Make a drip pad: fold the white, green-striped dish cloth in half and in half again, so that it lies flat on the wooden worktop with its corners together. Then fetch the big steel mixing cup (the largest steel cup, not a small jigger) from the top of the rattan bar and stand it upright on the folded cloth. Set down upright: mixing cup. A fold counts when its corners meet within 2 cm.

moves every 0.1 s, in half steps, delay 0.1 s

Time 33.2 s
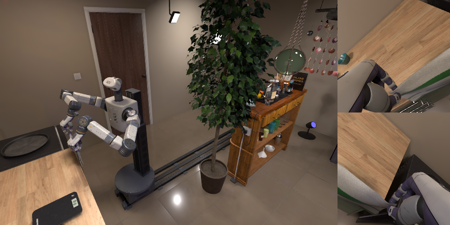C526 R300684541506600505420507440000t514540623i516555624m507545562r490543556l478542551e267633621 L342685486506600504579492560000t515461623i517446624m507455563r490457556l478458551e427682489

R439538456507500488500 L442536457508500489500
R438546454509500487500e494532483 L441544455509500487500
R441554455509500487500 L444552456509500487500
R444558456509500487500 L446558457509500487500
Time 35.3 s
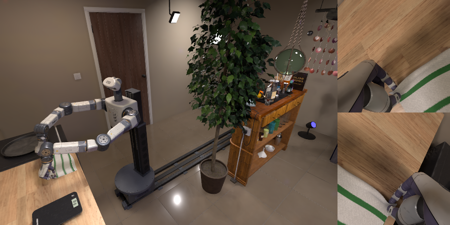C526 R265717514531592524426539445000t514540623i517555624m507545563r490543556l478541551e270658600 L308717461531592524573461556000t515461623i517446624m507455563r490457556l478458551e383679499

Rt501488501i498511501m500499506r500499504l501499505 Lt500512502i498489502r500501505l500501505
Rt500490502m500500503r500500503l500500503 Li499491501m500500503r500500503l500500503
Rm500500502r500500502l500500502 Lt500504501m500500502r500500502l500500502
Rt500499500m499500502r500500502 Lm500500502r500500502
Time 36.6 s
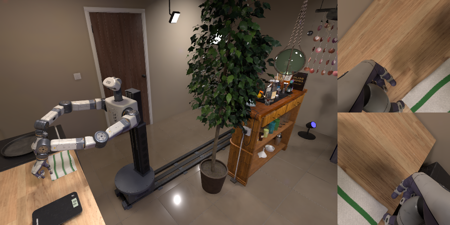C526 R264708511517597519435526429020t515522624i515571625m506544574r490540566l479539559e269654603 L302708457524596512586473543020t515477625i515429625m506456575r490460566l479461559e380674501

R564482518492462511500e487482528 L493482528495538509500
R571484519494462510500e491480527 L494486529495538509500
R573486518494462512500 L493488532495538509500e518508491
R572490517494462512500 L493490532495538509500
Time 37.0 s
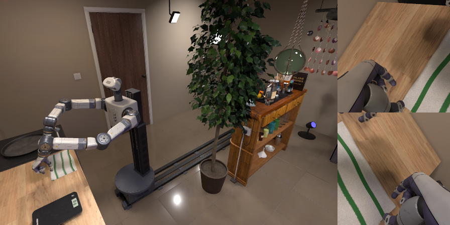C526 R274705514505598517451518415020t515522624i515572625m506544574r490540566l479539559e266651609 L301705461521598504595479524020t515477625i515428625m506456575r490460566l479461559e383676499

R569492514492462511500 L493492532495538509500
R562494510494462510500 L491494533496538511500
R555496505494462510500 L490498531496536511500
R548500499494462512500 L490500529495536509500
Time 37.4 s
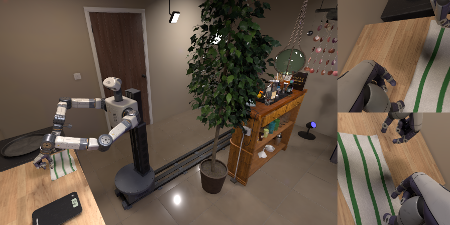C526 R288702517492599512476510403020t515522624i515572625m506544574r490540566l479539559e265650612 L299703468513599494599486496020t515477625i515428625m506456575r490460566l479461559e386678497

R544504495493462512500 L487504528495538509500
R542508491492462511500 L486506531495538509500
R541512489492462511500e503504492 L484512532495538509500
R542514486494462510500 L483514535495538509500
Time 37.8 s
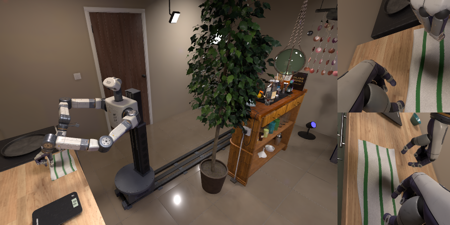C526 R296703516483598505498505400020t515522624i515572625m506544574r490540566l479539559e265651611 L296703473506599489596492475020t515477625i515428625m506456575r490460566l479461559e386681498

R541516485494462512500 L483516535495538509500
R541520485493462512500 L483518535495538509500
R537522485492462511500 L482520533495538509500
R535524485492462511500 L483522530495538509500
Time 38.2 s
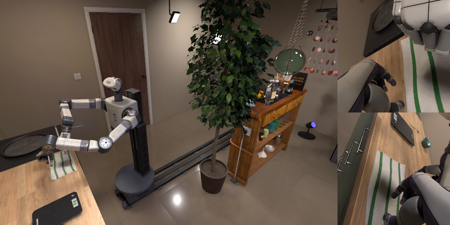C526 R305706513474596494527501404020t515522624i515572625m506544574r490540566l479539559e266652609 L292706480496599485585496448020t515477625i515428625m506456575r490460566l479461559e384684499

R534526488494462510500 L485526529495538509500
R533528491494462512500 L486530527495536509500
R527528492494468510500e504512489 L489530523495532509500
R521526492495474507500 L493524517496526506500
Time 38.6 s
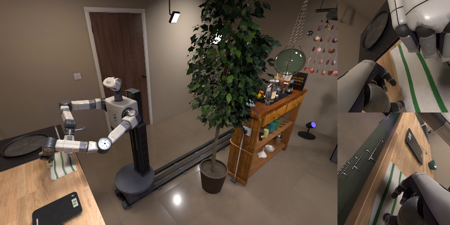C526 R312711510470594482551500414020t515522624i515572625m506544574r490540566l479539559e267656606 L289711486486598484570499428020t515477625i515428625m506456575r490460566l479461559e382687501

R513516496495484504500 L496516511497516504500
hold
hold
hold
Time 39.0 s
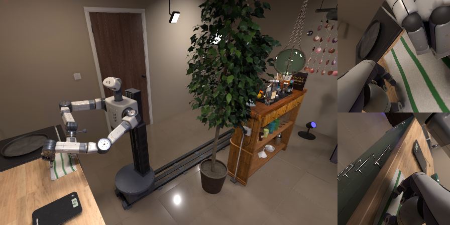C526 R314714508469592476561499421020t515522624i515572625m506544574r490540566l479539559e267657605 L288714488481597484560499420020t515477625i515428625m506456575r490460566l479461559e381689503

R496508502 L496506500
R489522505502502499500 L487520504503498501500
R486530507 L484526508
R489522505 L489520505
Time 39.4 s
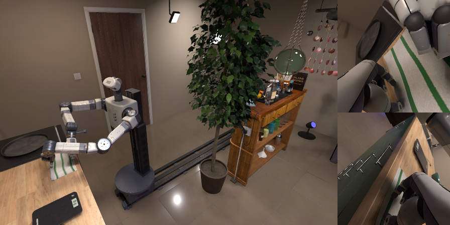C526 R314716509469592476561500420020t515522624i515572625m506544574r490540566l479539559e266658606 L287716488480597485561500420020t515477625i515428625m506456575r490460566l479461559e380689503

R494512501 L496512500
R497506499 L499508498
R497506499 L499508498
R496508497
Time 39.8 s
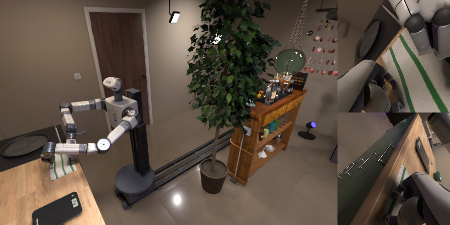C526 R312719509469592477560500420020t515522624i515572625m506544574r490540566l479539559e266660606 L285719489480597485561501421020t515477625i515428625m506456575r490460566l479461559e379690504

R496510497t500503500i500498500 L497508499t501496499i500503499
Rt501510498i501490498m500500498r500500498l500500498 Lt501488497i501510498m500500497r500500498l500500499
R497508499t502518496i502483496m500500497r500500497 L499508498t502481495i502517496r500500497l500500497
Rt503519495i503481495m500500497l501500497 L499508498t502482495i502516496m500500497
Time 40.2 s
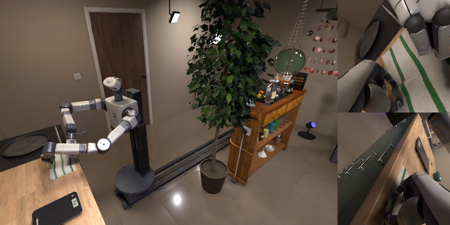C526 R312719509469592476560500420013t514527623i515567624m506544573r490540565l479539558e266661606 L285719489480597485561500421010t515470623i516434624m506456573r490460565l479461559e379690504

R497508499t502514496i502486496m500500497r500500497 L501508497m500500497r500500497l501500497
Rt500504500i500497500m500500497r500500497l501501497 Lt500498500i500501500m501500497r500500497
Rt500499501i499501501m500500497 L501506497t500502501i499498501m501500497r500500497l501499498
R497508499t500497502i499503502m500500497r500500497l500500498 Lt500503502i499497502m500500497r500500497l500500498
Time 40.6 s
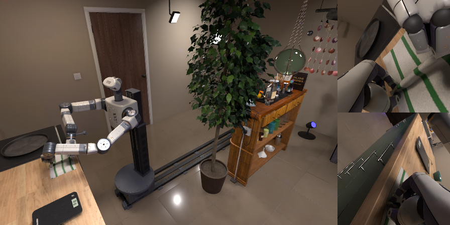C526 R312719509469592476560500420000t516539621i517555622m506544569r490540561l479540555e266661606 L285719489480597485561501421000t516461621i517443622m506456569r490460561l479461555e379691504

Rt500496502i499504502m500500497l500500498 L499508498t500504502i499496502m500500497l500500498
Rt500496502r500501498 Li499495502r500499498l500499499
Rt500496502i499505502r500501500l500501500 L498510496t500504502r499499500l500499500
Rt500494502i499506502m500500502r500500502l500500502 Lt500506502i499495502m500500502r500500502l500500502
Rt500491502i499509502m500500504r499501504l500499505 Lt500508502i499493502m500500504r500500506l501502503
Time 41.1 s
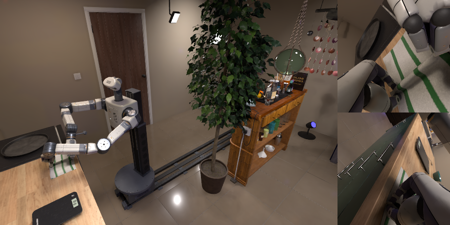C526 R312719509469592476560499420000t515538622i516556623m507544566r490541558l479540553e266661606 L285719489480597485561501421000t516463622i516442623m507456566r490459559l479459553e379690504

Rt501490502i499509502m500500504r500499504l500499504 Lt499509502l500501505
Rt501490502i499509502r500500503 Lt500509501i499493501r500500504
Rt501492501i499509502m500500502r500500502l500500502 Lt500509501i499494501m499500502l500500503
Rt501501500i499503501m500500504r500500503 L500510496t501499500i500499500m499500505
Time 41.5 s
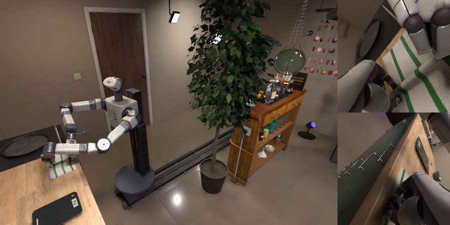C526 R312719509469592476560499420004t514533623i516560624m507544570r490541563l478539557e266661606 L285719489480597485561501421005t515467624i516438624m507456569r490460564l479461558e379690504

Rt502510498i501494499m500500502r500500501l501500500 Lt501489498i501507498m500500502r500500499l500500499
Rt503518495i502487496m500500498r500500497l501501497 Lt502482495i502514496m500500498r500500497l500500497
Rt503519494i503484494r500500497 Lt503481494i503517495l501500497
R498510501m500500497r500500497 L499508498t502488496i502511497m500500497r500500497l501499497
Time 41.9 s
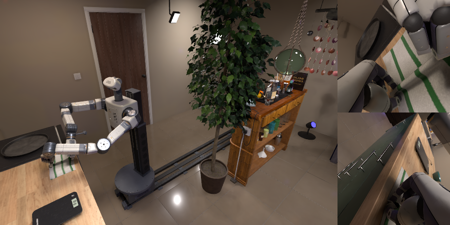C526 R312719509469592476560499420000t515539622i516558624m507544572r490541564l479539558e266661606 L285719489480597485561501421000t515461622i516443623m506456572r490460564l479461558e379690504

Ri502489496m500500497r500500497l500500498 Lm500500497r500500497
Rm500500497l500500498 L499510498t502488496i502510496m500500497l500500498
R498510501i502488496m500500497r500500497l500501498 Lt502487495i502511496m500500497r500500497l500500498
Rt501511496m500500497r500501497l500501498 Lm500500497l500500498
